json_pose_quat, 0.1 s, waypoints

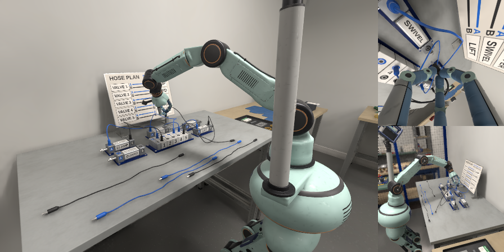R 640 105 1004, 27 -53 -80, 39 -70 59, 6, tips 0 -18 146, 8 1 142, -7 1 142. Base. Camera -249 714 1321, 69 -63 -36, -66 -75 3
{"arm": {"position": [0.640, 0.105, 1.004], "rotation": [0.305, 0.920, 0.237, 0.071], "gripper": 0.006, "thumb": [0.000, -0.018, 0.146], "index": [0.008, 0.001, 0.142], "middle": [-0.007, 0.001, 0.142]}, "base": [0.000, 0.000, 0.000]}

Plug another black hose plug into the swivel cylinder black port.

{"arm": {"position": [0.652, 0.097, 0.960], "rotation": [0.326, 0.910, 0.242, 0.083], "gripper": 0.000, "index": [0.000, 0.000, 0.138], "middle": [0.001, 0.000, 0.139]}}
